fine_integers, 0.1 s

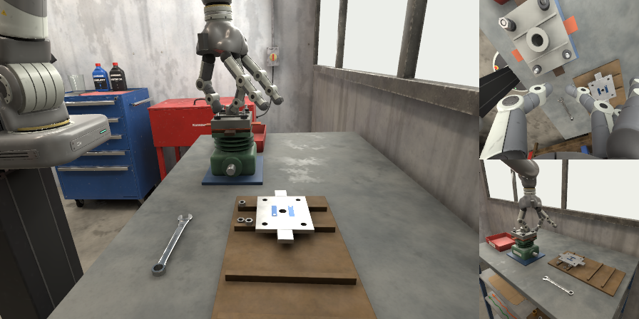R 549 -46 208, 0 0 -100, 84 -54 0, 22, tips 0 -24 176, 30 124 157, 0 21 178, -30 122 159. Camera 608 -696 308, -4 94 -35, 100 3 -5
54921,-4582,20808,27516,15082,25,2243,0,-2427,17566,3034,12412,15708,0,2145,17765,-3034,12226,15922

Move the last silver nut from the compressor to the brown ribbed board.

54116,1384,22099,25151,18766,32,2249,0,-2378,17598,3034,12421,15697,0,2070,17740,-3034,12626,15622
